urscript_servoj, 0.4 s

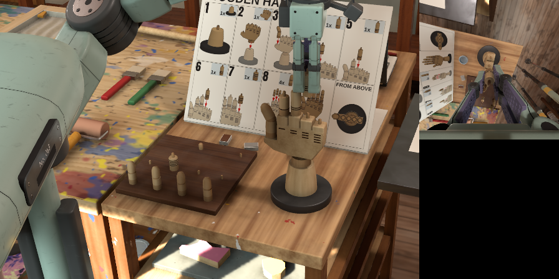R joints 20 122 82 68 62 108 4, 504 -477 249, 0 0 -100, -99 14 0, 16. Torso joints 618. Base. Camera -573 -428 799, 84 10 -53, 8 -100 -6
servoj([0.3535, 2.1255, 1.4394, 1.1811, 1.0879, 1.8812, 0.0673])
rq_move(220)
set_torso([0.618])
set_base([0.000, 0.000, 0.0000])

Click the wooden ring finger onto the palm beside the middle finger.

servoj([0.3198, 2.0889, 1.4457, 1.2627, 1.1008, 1.8245, 0.0378])
rq_move(254)
set_base([0.000, 0.000, -0.0001])
